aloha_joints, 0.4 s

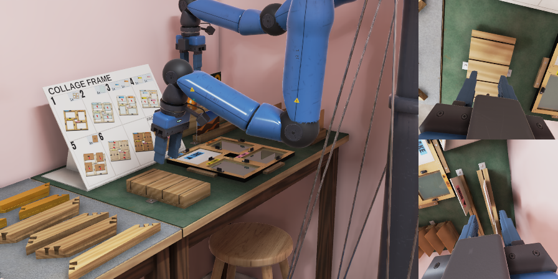R joints -3 55 47 0 -103 -84, 717 -183 217, 0 0 -100, 100 -6 0, 44. L joints 15 -4 120 3 -105 -15, 425 298 106, 20 0 -98, -1 -100 0, 44. Torso joints 720. Base. Camera -549 1426 614, 57 -77 -30, -81 -59 -1
[0.269, -0.078, 2.101, 0.056, -1.825, -0.257, 0.46, -0.053, 0.968, 0.819, -0.002, -1.790, -1.461, 0.47, 0.720, 0.000, 0.000, 0.000]

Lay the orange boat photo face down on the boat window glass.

[0.270, -0.077, 2.101, 0.056, -1.825, -0.257, 0.46, -0.047, 0.982, 0.794, -0.002, -1.779, -1.519, 0.47, 0.720, 0.000, 0.000, 0.000]
